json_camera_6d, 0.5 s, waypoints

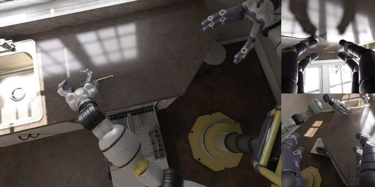R 392 -255 834, -75 61 27, -50 -78 36, 202, tips 29 -117 235, 29 116 235, -29 116 235, -29 -116 235. L -358 -68 968, -46 -50 73, -84 52 -17, 80, tips 29 53 235, 29 -53 235, -29 -53 234, -29 53 235. Camera 1892, 0 -22 -98
{"right": {"position": [0.392, -0.255, 0.834], "rotation": [-0.434, -0.133, -0.891, -0.503, -0.785, 0.362], "gripper": 0.202, "thumb": [0.029, -0.117, 0.235], "index": [0.029, 0.116, 0.235], "middle": [-0.029, 0.116, 0.235], "ring": [-0.029, -0.116, 0.235]}, "left": {"position": [-0.358, -0.068, 0.968], "rotation": [0.296, 0.692, 0.659, -0.836, 0.521, -0.171], "gripper": 0.080, "thumb": [0.029, 0.053, 0.235], "index": [0.029, -0.053, 0.235], "middle": [-0.029, -0.053, 0.234], "ring": [-0.029, 0.053, 0.235]}}

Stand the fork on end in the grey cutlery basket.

{"right": {"position": [0.392, -0.255, 0.834], "rotation": [-0.437, -0.131, -0.890, -0.503, -0.785, 0.362], "gripper": 0.202, "thumb": [0.029, -0.117, 0.235], "index": [0.029, 0.116, 0.235], "middle": [-0.029, 0.116, 0.235], "ring": [-0.029, -0.116, 0.235]}, "left": {"position": [-0.286, -0.010, 0.958], "rotation": [0.147, 0.786, 0.601, -0.957, 0.266, -0.114], "gripper": 0.080, "thumb": [0.029, 0.053, 0.235], "index": [0.029, -0.053, 0.235], "middle": [-0.029, -0.053, 0.234], "ring": [-0.029, 0.053, 0.235]}}
